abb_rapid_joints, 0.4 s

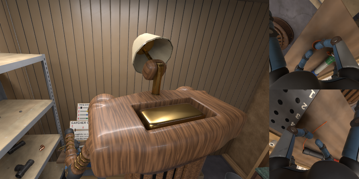R joints 74 37 -112 112 35 -96 -25, 494 -195 47, 0 0 -100, 32 95 0, 17, tips 0 -18 163, 146 0 157, 0 18 163, -146 0 157. L joints 75 27 -67 83 25 -94 -117, 582 514 0, -1 0 -100, 32 95 0, 17, tips 0 19 163, 146 0 158, 0 -18 163, -146 0 158. Torso joints 563. Base. Camera -453 298 1127, 86 -33 -39, -33 -94 5
T_ROB_R: MoveAbsJ [73.7,37.4,-111.6,112.4,34.5,-95.5,-25.0], vmax, fine, tool0;
T_ROB_R: g_MoveTo 16.8;
T_ROB_R: Set_thumb [0.0,-18.0,162.8];
T_ROB_R: Set_index [146.1,0.0,157.4];
T_ROB_R: Set_middle [0.1,18.3,162.7];
T_ROB_R: Set_ring [-146.4,-0.2,157.1];
T_ROB_L: MoveAbsJ [74.9,26.6,-67.5,83.0,24.6,-93.7,-116.8], vmax, fine, tool0;
T_ROB_L: g_MoveTo 17.0;
T_ROB_L: Set_thumb [0.0,18.6,162.8];
T_ROB_L: Set_index [145.7,0.0,157.6];
T_ROB_L: Set_middle [0.1,-18.0,162.9];
T_ROB_L: Set_ring [-145.8,0.0,157.6];
Set_torso [562.7];
Set_base [0.0,0.0,0.0];

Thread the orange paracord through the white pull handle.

T_ROB_R: MoveAbsJ [70.3,38.1,-107.2,109.2,35.9,-94.7,-27.7], vmax, fine, tool0;
T_ROB_R: g_MoveTo 16.5;
T_ROB_R: Set_thumb [0.0,-17.3,162.6];
T_ROB_R: Set_index [145.7,0.0,157.6];
T_ROB_R: Set_middle [0.1,18.5,162.7];
T_ROB_R: Set_ring [-145.3,-0.2,157.9];
T_ROB_L: MoveAbsJ [75.1,26.4,-67.6,83.2,24.3,-93.6,-116.9], vmax, fine, tool0;
T_ROB_L: g_MoveTo 17.1;
T_ROB_L: Set_thumb [0.0,18.4,162.5];
T_ROB_L: Set_index [145.6,0.0,158.2];
T_ROB_L: Set_middle [0.1,-17.9,163.0];
T_ROB_L: Set_ring [-146.5,0.0,157.1];
Set_base [-0.1,-0.1,0.0];
